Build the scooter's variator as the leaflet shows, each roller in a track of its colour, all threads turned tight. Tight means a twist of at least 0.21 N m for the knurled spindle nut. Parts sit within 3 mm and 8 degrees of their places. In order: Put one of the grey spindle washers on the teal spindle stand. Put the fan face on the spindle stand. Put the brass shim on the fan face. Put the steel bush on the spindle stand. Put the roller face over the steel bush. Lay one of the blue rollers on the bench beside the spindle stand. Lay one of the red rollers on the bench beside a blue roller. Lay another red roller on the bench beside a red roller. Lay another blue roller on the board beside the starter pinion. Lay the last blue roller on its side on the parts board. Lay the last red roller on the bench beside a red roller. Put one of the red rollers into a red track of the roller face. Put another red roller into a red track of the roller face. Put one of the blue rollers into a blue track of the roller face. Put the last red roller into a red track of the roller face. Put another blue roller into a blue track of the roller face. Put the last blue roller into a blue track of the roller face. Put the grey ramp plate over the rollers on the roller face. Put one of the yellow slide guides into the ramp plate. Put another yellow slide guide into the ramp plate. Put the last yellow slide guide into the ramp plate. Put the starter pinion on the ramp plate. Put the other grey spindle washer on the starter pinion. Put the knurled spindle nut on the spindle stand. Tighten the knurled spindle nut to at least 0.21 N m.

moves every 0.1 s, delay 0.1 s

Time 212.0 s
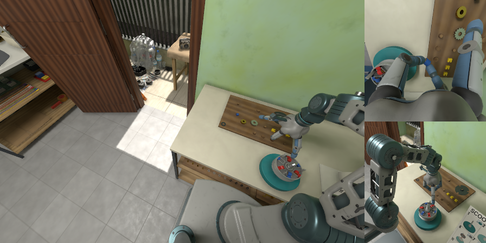C556 R616649322495599511587499550010t500487657i615500646m500516657r392500650e597549257

R506490447501489502500
R505501455501491502500
R503514472500494501500
R502522488500497501500
R501521498
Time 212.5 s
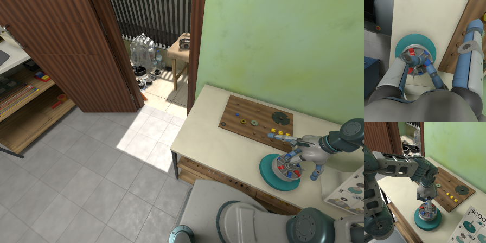C556 R618651303491599512579499561010t500487657i615500646m500516657r392500650e595548243

R500514499
R500506500
R500502500
hold
hold
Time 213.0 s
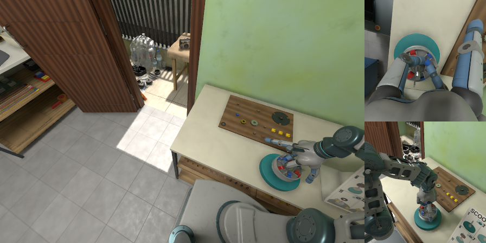C556 R618656303491599512579500562010t500487657i615500646m500516657r392500650e596548245

hold
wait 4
R499503500500502500500
R499506501500503500500
R499507501
R500506500
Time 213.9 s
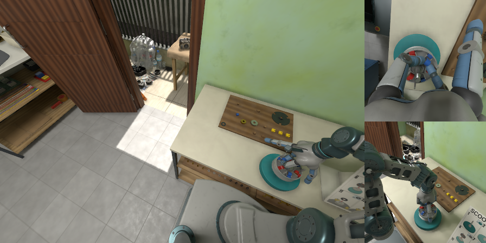C556 R618658303491599512580500559010t500487657i615500646m500516657r392500650e597548246

R500504500
hold
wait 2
R500499500t500502499m500497499
Rt500499500m500501500
R500499500t500498500m500502500
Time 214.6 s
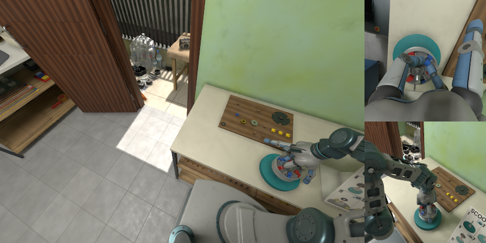C556 R618659303491599512580500559011t500486658i615500646m500516657r392500650e597548247

Rt500496500m500504500
hold
Rt500496500i501500499m500502500r498500499
Rt500498500
hold
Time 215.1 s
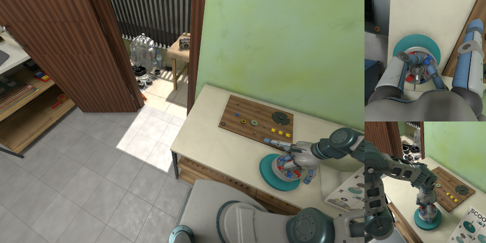C556 R618659303491599512580500559019t500481657i615500646m500519657r391500649e597548247

hold
Rt500499500
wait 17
Rt500499501
hold
hold
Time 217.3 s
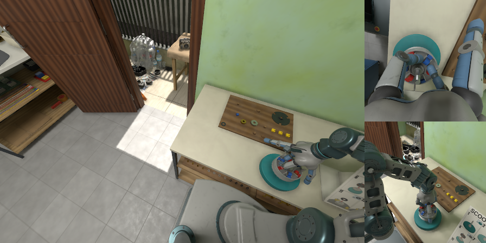C556 R618659303491599512580500559020t500480658i616500645m500519657r390500649e597548247

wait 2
R500499500
R500492500
R500484501m500499500
R501475511500503499500t500500499i503500498r495500497
R501473524499505499500t500501499i505500495r491500493e499501503
